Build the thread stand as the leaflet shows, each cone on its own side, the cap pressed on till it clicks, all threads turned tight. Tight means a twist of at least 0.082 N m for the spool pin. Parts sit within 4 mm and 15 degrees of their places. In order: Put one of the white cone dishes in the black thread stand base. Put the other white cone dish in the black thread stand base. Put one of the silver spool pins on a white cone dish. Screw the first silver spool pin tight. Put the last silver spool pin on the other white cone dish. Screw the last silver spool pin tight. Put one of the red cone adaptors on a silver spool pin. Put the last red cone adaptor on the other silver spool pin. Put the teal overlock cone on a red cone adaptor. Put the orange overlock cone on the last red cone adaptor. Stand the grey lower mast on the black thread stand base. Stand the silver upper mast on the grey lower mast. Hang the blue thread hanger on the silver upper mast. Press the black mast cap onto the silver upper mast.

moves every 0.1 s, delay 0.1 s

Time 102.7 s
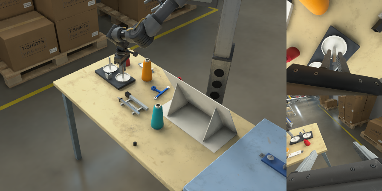C540 R511742784416542466459490590110e620683829 L471790647500600500454500411020e501697599

L500521500
L500511500
L500505500
L500502500500500501480
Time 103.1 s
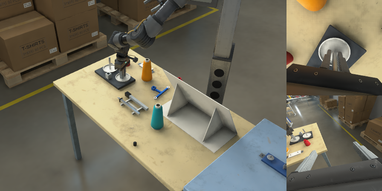C540 R511742784416542466459490590110e620683829 L471797647499600500454500411020e502699601

hold
hold
hold
L502503500500504500500
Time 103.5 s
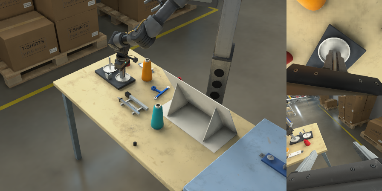C540 R511742784416542466458490590110e620683829 L470797647499600500454500411011e502699601

L501503501500523500500
L501503501500545500500
L501503501499559500500e485487503
L501503501499563500500
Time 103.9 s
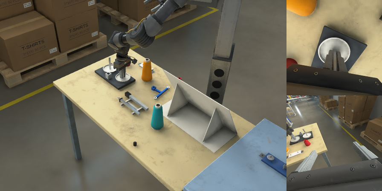C540 R511742784416542466459490590110e620683829 L470797647499600501425500434011e499696601

L501503500499564500500
L501503500499563501500
L501503500499563501500
L500503500499563501500
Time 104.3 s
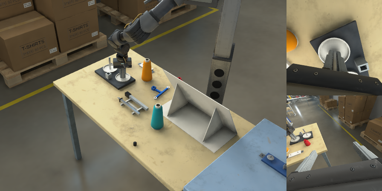C540 R511742784416542466459490590110e620683829 L471797647500600501401500511011e493691602

L500503500499563501500e487485508
L500503500499563501500
L500503500499563501500
L499503500499563502500
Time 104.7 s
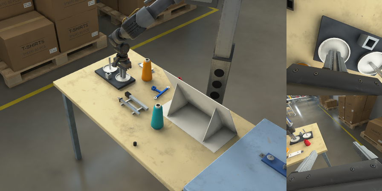C540 R511742784416542466459490590110e620683829 L471797647501600501442500581011e488685605

L499502500500563502500
L499502500500563502500
L499502501500564502500e489487512
L499502501500564502500
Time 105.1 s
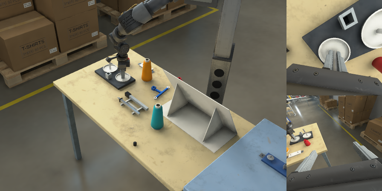C540 R511742784416542466459490590110e620683829 L471797647501600500521500598011e484680609

L499502501500563501500
L499502501500563501500e496496506
L499502501500562501500e499499502
L500502502500562501500e501501500
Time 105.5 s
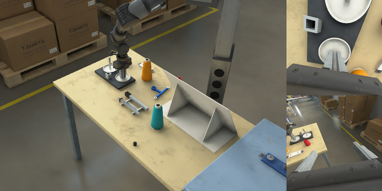C540 R511742784416542466458490590110e620683829 L471797647500600500587500549011e482677612

L500502502500563501500e500501502
L500502502500564501500e501501501
L500502502500564501500
L500502501500561501500
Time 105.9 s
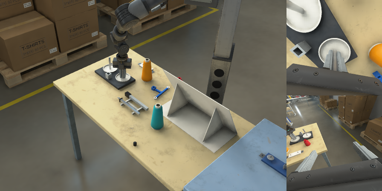C540 R511742784416542466459490590110e620683829 L471797647500600500598500480012e482677612

L500502500500544501500
L499502499500524501500
L499502499500509501500
hold
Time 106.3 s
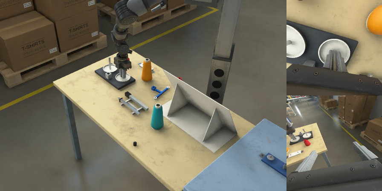C540 R511742784416542466459490590110e620683829 L471797647500600500568500427011e480674616

hold
L499502499500501501519
hold
hold
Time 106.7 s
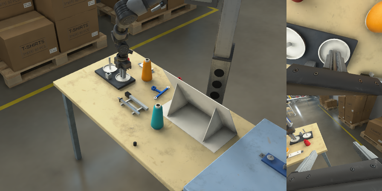C540 R511742784416542466459490590110e620683829 L471797647500600500567500426017e480674616

hold
L499502499
hold
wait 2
L500491499
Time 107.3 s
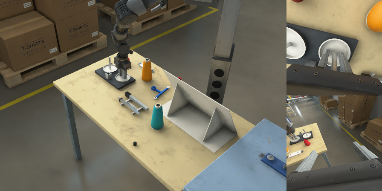C540 R511742784416542466459490590110e620683829 L471797647499600500567501426030e480674616

L500478499
L500460500
L501450501501498499500
L503450505504494499500
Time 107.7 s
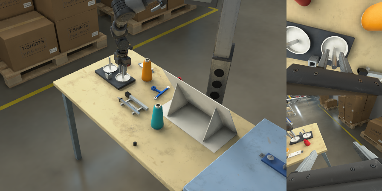C540 R510742784416542466458490590110e620683829 L471785647499600500567501426030e476664611

L505459512508487499525
L507478523513480499500
L507495534517473498500
L507505541519470497500
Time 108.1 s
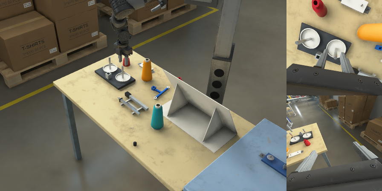C540 R511742784416542466458490590110e620683829 L473774655498599515583510445052e477660602

L505506545520468496500
L504505546520468495500
L504504545520469493500
L504504543520470491500
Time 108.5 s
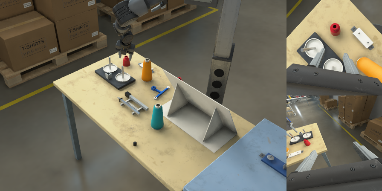C540 R511742784416542466458490590110e620683829 L475776673493592538598513487055e482670599

L502503540520472491500
L501506532516478492500
L501508524512485495500
L501507514507491497500
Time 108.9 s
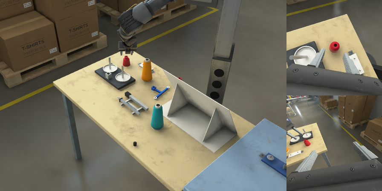C540 R511742784416542466458490590110e620683829 L475778686489583554598501519055e487680599

hold
hold
hold
hold
hold
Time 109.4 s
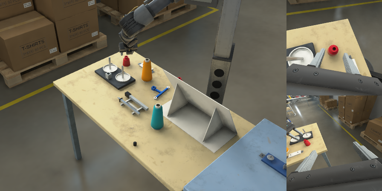C540 R510742784416542466459490590110e620683829 L475779687487582556597500522055e488682599

L500501500
hold
L500501500
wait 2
L500507504
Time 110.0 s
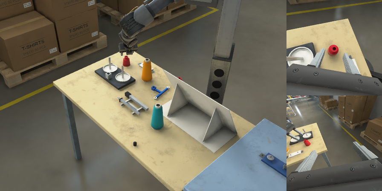C540 R511742784416542466459490590110e620683829 L475779687487582556598500522055e488682599

L499515508
L499521511
L498521511
L498519510
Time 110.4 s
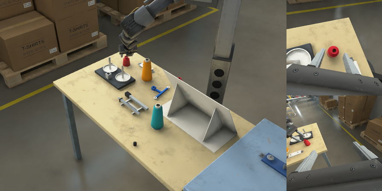C540 R510742784416542466459490590110e620683829 L475786691488582556598499522055e490687605

L497516509
L499510505
hold
hold
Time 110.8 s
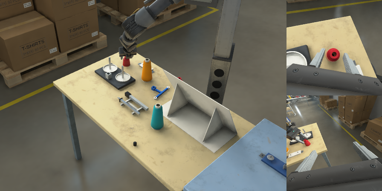C540 R511742784416542466459490590110e620683829 L474791693488582556598500522055e491690609

L500500500500500500460
L500500500500500500460
L500500500500500500460
L500500500500500500460
hold
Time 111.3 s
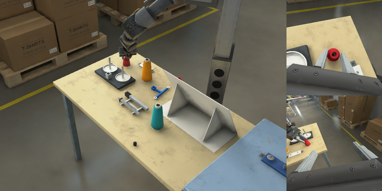C540 R510742784416542466459490590110e620683829 L474791693488582556598500522024e491690609

hold
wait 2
L498489498
L495476496
L487462491500499500500
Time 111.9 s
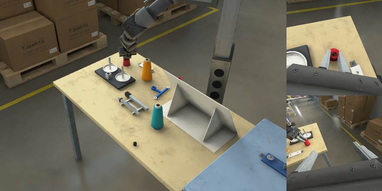C540 R510742784416542466459490590110e620683829 L474788693487582556597500522022e489687607

L482456485500498499500
L475451480500495499500
L474451478501493499500
L471453476501489499500e493466472
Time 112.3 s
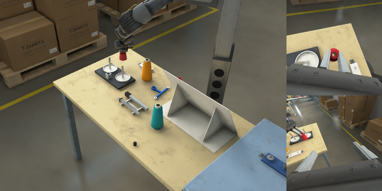C540 R510742784416542466458490590110e620683829 L466771687485582556596499527022e485675596

L469458474500486499500
L464472472500482500500
L464489472500481501500
L474506479499486501500
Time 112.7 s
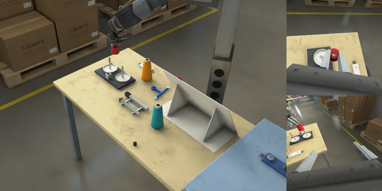C540 R511742784416542466458490590110e620683829 L454757676475582552589498545022e485667588

L486513489499493501500
L496512497
L499505499
hold
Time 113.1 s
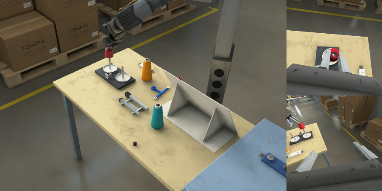C540 R510742784416542466458490590110e620683829 L448761672469582549584500554022e486669588

hold
hold
L500502499
L500504498
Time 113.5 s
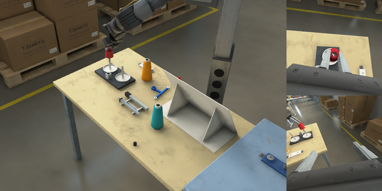C540 R511742784416542466458490590110e620683829 L448761672469582549584500554022e486669588

L501506499
L501508499
L501515500
L500524500
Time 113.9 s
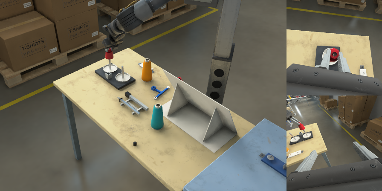C540 R511742784416542466459490590110e620683829 L449763671469582548584500554022e486671589

L500536500
L500541500
L500538499
L501530500
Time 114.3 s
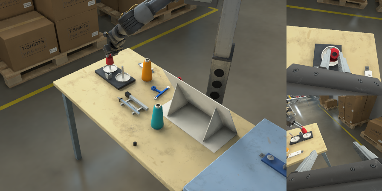C540 R510742784416542466459490590110e620683829 L448777672470582549584499553022e488679594

L501522500
L501515500
L500509499
L500503499500500500523
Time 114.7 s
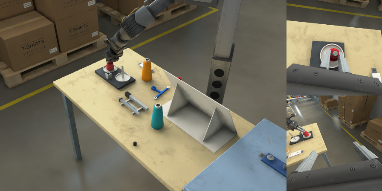C540 R511742784416542466459490590110e620683829 L449785672469582549584500554022e490684598

L500501499
hold
hold
hold
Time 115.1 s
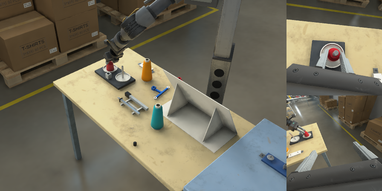C540 R510742784416542466459490590110e620683829 L449786671469582549584500554045e490684598

hold
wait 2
L504490495
L510479489
L522469481
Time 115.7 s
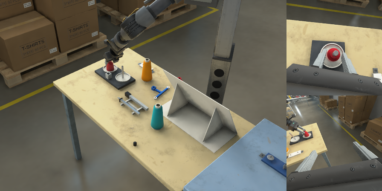C540 R510742784416542466458490590110e620683829 L449784671469582549584500554045e490681594

L534467477501500499510e506476458
L543468475
L547470475501500499500
L551474477502500498500
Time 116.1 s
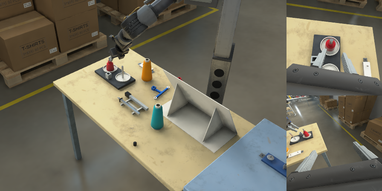C540 R511742784416542466458490590110e620683829 L462771662470582549584499554055e494673577

L553477478503500497500
L555481479503500497500
L557484479503501497500
L558488480504501496500e525491472
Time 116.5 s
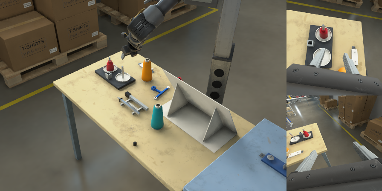C540 R510742784416542466458490590110e620683829 L480763654472581551584495554055e501669566

L558491481504501495500
L559497481504502495500
L560501481503503495500
L559505481503503496500
